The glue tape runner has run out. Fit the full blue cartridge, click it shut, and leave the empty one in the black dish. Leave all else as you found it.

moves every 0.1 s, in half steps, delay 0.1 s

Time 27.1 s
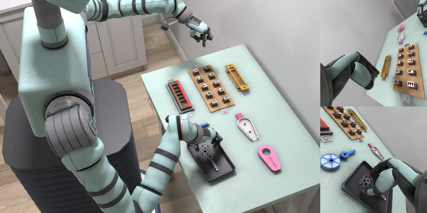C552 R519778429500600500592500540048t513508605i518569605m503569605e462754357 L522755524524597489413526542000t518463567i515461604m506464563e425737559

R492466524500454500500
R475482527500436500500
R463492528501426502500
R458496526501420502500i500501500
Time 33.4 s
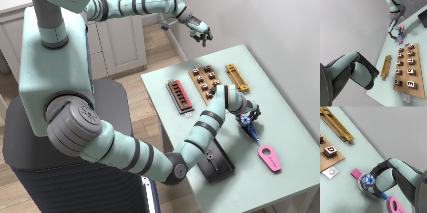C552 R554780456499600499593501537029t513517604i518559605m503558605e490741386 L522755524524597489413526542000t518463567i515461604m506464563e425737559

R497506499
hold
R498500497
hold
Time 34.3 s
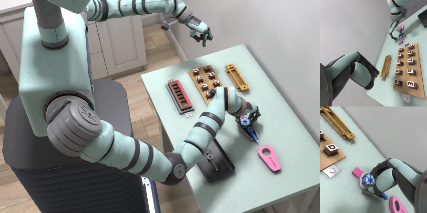C552 R554782456499600499593501537029t513517604i518559605m503558605e489741387 L522755524524597489413526542000t518463567i515461604m506464563e425737559

Rt500499500i500501500m500502500
Rt500499500i500502500m500502500
R498494497t500498500i500502500m500503500
R498488497t500494500i500507500m500507500
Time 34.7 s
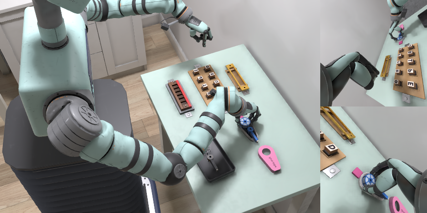C552 R554782456499600499593501537033t513515605i518561606m503561605e489741387 L522755524524597489413526542000t518463567i515461604m506464563e425737559

R499480496t500489500i500512500m500512500
R504472488t500487500i500514500m500514500
R509470474t500491500
R518480452t500496500
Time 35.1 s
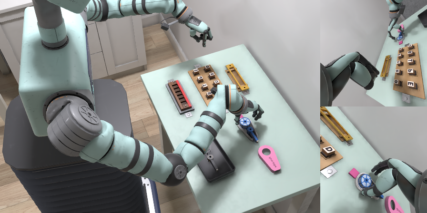C552 R555778455499600499593501537054t513505605i518572606m503572606e490741386 L522755524524597489413526542000t518463567i515461604m506464563e425737559

R528492428502502499500
R534498414e505490443
R536498410500502500500e505484443
R536496410500504500500
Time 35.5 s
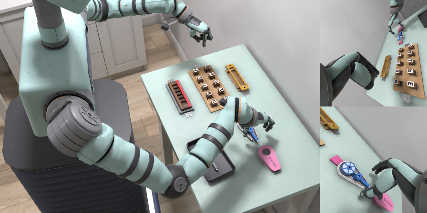C552 R562776439500600500593500536063t513501605i518577606m503577605e491739376 L522755524524597489413526542000t518463567i515461604m506464563e425737559

R534498414
R528504428
R521508445502502499500
R512506468
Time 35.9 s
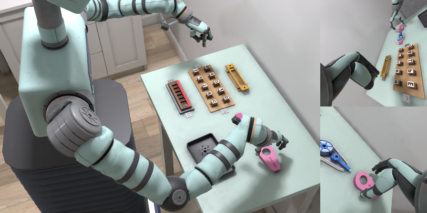C552 R569777422499600500594500534063t513501605i518577606m503577605e491736366 L522755524524597489413526542000t518463567i515461604m506464563e425737559

R504504488
R499502498
hold
hold
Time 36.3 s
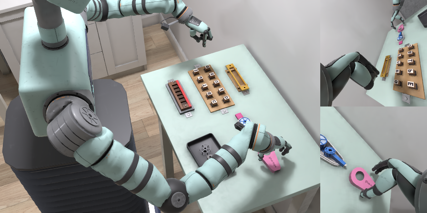C552 R570779419500600501594500534063t513501605i518577606m503577605e490736364 L522755524524597489413526542000t518463567i515461604m506464563e425737559

hold
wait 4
R497506499t500503500i500496500m500495500
R497514499
R497518499499502498500t500503500m500495500
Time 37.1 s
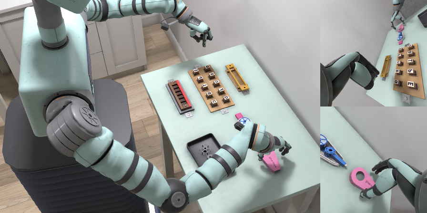C552 R570779419500600501594500534063t513501605i518577606m503577605e490736364 L522755524524597489413526542000t518463567i515461604m506464563e425737559

R497518499t500503500i500496500m500495500
R497512499t500503500i500496500m500495500
R499506498500500500500t500503500i500496500m500495500
R499504498t500503500i500495500m500495500
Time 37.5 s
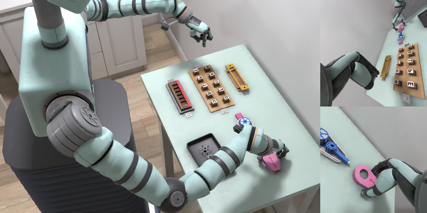C552 R570784419500600500594499533052t513505605i518571606m503569605e489738365 L522755524524597489413526542000t518463567i515461604m506464563e425737559

Rt500503500m500495500
R499500498t500504500i500495500m500495500
Rt500504500i500495500m500495500
R497498499t500499500i500494500m500495500
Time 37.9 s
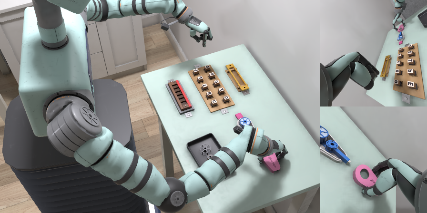C552 R570785419500600500594500533043t513509605i518566606m503563605e489738366 L522755524524597489413526542000t518463567i515461604m506464563e425737559

Rt500504499i499497499m500499499
Rt501514499i499493499m500497499
Rt501523496i499490497m500496498
R499496498i500488497m500494498
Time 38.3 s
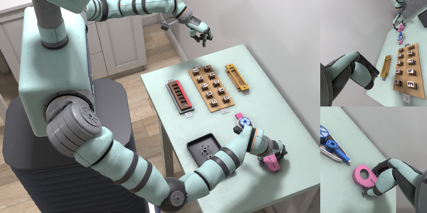C552 R570785419500600500594500533041t513508604i518563605m503561605e489738366 L522755524524597489413526542000t518463567i515461604m506464563e425737559

R499488498t501522496i500485497m501492498
R497476499m501491498
R493460507
R489450520
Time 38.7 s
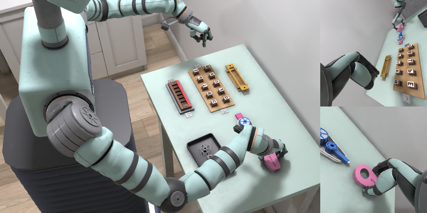C552 R570783419500600500594500533039t513511604i518563605m504561605e489737365 L523755524524597489413526542000t518463567i515461604m506464563e425737559

R479462543500498500500
R468480567500496500500
R464490582500496500500
R462494586500496500500
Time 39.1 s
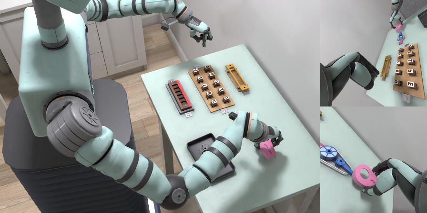C552 R566776426500600500594499534039t513511604i518563605m504561605e490738369 L522755524524597489413526542000t518463567i515461604m506464563e425737559

R463496581500496500500
R466496571501496502500e504502541
R477496547
R487498523502498499500
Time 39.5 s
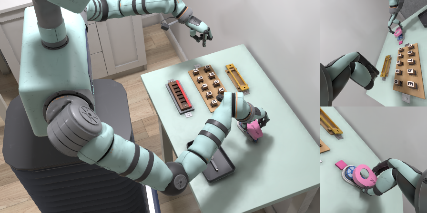C552 R558775447500600500593500537039t513511604i518563605m504561605e491739379 L522755524524597489413526542000t518463567i515461604m506464563e425737559

R493500507
R497502499
R499502498
hold
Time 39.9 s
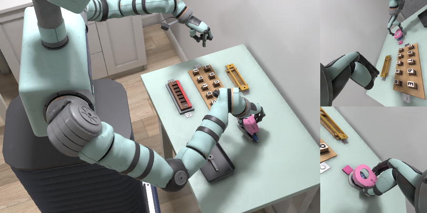C552 R556776450500600501593499538039t513511604i518563605m504561605e490740381 L522755524524597489413526542000t518463567i515461604m506464563e425737559

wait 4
Rt502522496
R499498496
hold
hold
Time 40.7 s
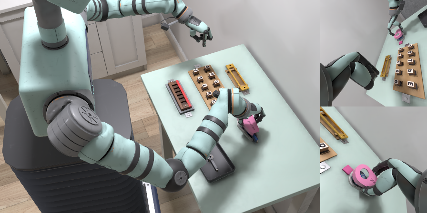C552 R556776450500600501593499538039t513511604i518563605m504561605e490740381 L522755524524597489413526542000t518463567i515461604m506464563e425737559

hold
R501504497498502501500
R502514496497504499500
R501518497
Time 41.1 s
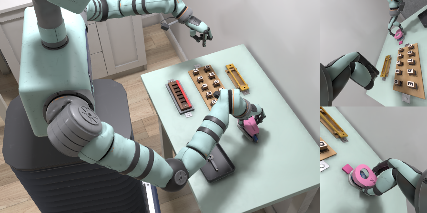C552 R557777450500600500593500537039t513511604i518563605m504561605e490740381 L522755524524597489413526542000t518463567i515461604m506464563e425737559

R499520498
R499514498
R497508499
R498506497
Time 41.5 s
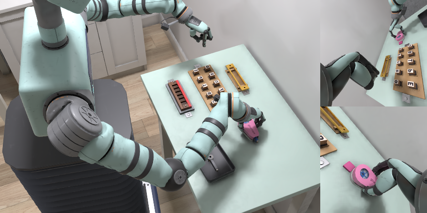C552 R557782450501600499593500536039t513511604i518563605m504561605e490741382 L522755524524597489413526542000t518463567i515461604m506464563e425737559

R498504497
hold
R499500498
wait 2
R499504498t503532492i499480494m500489496
R499508498t504536490i499477493m500487496
